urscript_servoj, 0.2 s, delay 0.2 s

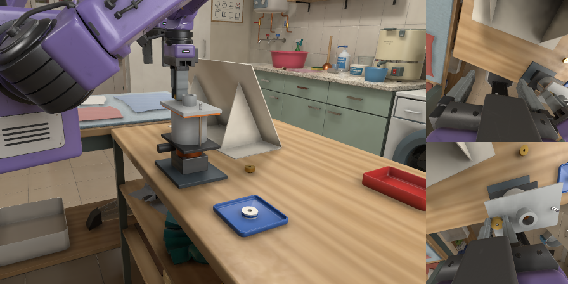R joints 131 28 66 109 -29 -94 115, 421 -60 191, 0 0 -100, -30 -95 0, 25. L joints 155 19 34 95 -4 -89 61, 490 145 259, 0 0 -100, 0 -100 0, 94. Torso joints 672. Base. Camera -65 -711 328, 65 70 -31, 74 -68 2
servoj([2.2786, 0.4927, 1.1582, 1.8967, -0.5033, -1.6368, 2.0111]) # right
rq_move(186) # right
servoj([2.6994, 0.3258, 0.5967, 1.6519, -0.0623, -1.5570, 1.0727]) # left
rq_move(0) # left
set_torso([0.672])
set_base([0.000, 0.000, 0.0000])

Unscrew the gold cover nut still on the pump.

servoj([2.0373, 0.5585, 1.4092, 1.9001, -0.5813, -1.8584, 1.0765]) # right
rq_move(252) # right
set_base([0.000, 0.000, -0.0001])
